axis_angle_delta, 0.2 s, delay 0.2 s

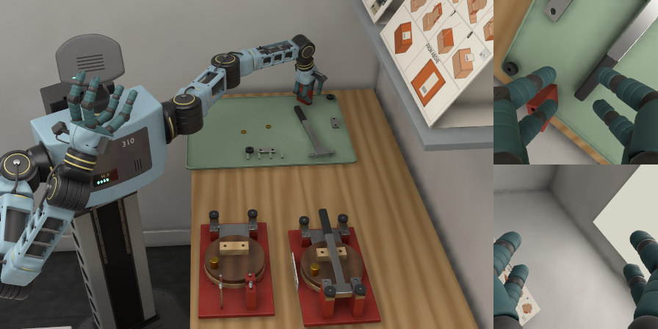R 350 -67 680, -25 61 75, 29 -70 66, 99, tips 19 -58 131, 19 58 131, -19 58 131, -19 -58 131. L -90 832 123, -6 27 -96, 17 -95 -28, 35, tips 19 26 131, 19 -26 131, -19 -26 131, -19 26 131. Base. Camera 1327 -394 1282, -65 43 -63, 56 83 0

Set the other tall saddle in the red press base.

right position: 0.3 -0.3 -0.1; gripper: 10.0; thumb: 0.0 0.0 0.0; index: 0.0 0.0 0.0; middle: 0.0 -0.1 0.0
left position: 0.2 -0.2 0.2; rotation: 0.63 0.76 -0.17 0.1; thumb: 0.0 0.0 0.0; index: 0.0 -0.1 0.0; middle: 0.0 0.0 0.0; ring: 0.0 0.0 0.0
base: -3.2 1.9 -0.1
